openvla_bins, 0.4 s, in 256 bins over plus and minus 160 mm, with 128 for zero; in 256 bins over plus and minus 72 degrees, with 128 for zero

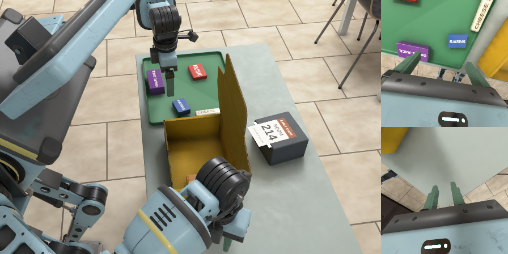R 56 238 853, 1 68 73, 93 27 -26, 30. L -70 -144 1249, 0 69 72, 19 71 -68, 109. Base. Camera 916, 0 -69 -73

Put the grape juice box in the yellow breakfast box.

128 128 128 128 128 128 71 85 93 174 128 128 127 253 128 128 128
